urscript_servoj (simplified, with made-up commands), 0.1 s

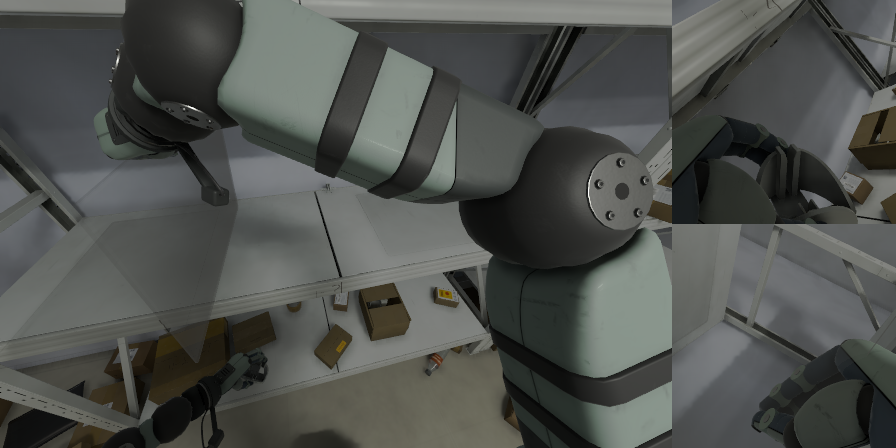R joints 142 -5 92 69 49 -4 -112, 489 212 1421, 88 10 -46, -12 99 -1, 0, tips 16 32 104, 17 43 105, 4 42 104, -9 40 102. L joints 157 134 -4 119 29 8 -135, 383 184 850, 25 -36 -90, -75 51 -42, 45, tips 12 -8 104, 20 -67 105, 5 -65 105, -8 -36 47. Torso joints 802. Base. Head -6 39. Camera 140 -6 1547, 77 -8 -63, -10 -99 0
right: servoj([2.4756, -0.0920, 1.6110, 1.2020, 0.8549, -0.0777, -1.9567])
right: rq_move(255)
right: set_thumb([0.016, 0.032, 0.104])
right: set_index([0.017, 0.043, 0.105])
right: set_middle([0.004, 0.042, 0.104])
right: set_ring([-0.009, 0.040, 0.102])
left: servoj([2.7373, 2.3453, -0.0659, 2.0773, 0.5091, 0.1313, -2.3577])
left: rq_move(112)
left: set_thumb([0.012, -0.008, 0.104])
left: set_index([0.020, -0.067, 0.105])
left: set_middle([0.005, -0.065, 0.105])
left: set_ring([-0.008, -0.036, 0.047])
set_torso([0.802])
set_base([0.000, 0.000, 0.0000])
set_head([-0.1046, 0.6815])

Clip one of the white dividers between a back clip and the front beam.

right: servoj([2.4759, -0.0808, 1.6136, 1.2247, 0.8493, -0.0573, -1.9533])
right: rq_move(254)
right: set_thumb([0.015, 0.063, 0.087])
right: set_index([0.016, 0.024, 0.095])
right: set_middle([0.004, 0.037, 0.100])
right: set_ring([-0.009, 0.034, 0.098])
left: servoj([2.7357, 2.3460, -0.0666, 2.0804, 0.5077, 0.1349, -2.3593])
left: rq_move(158)
left: set_thumb([0.015, -0.044, 0.094])
left: set_index([0.019, -0.050, 0.102])
left: set_middle([0.005, -0.048, 0.100])
set_base([0.000, -0.002, -0.0003])
set_head([-0.1030, 0.6813])
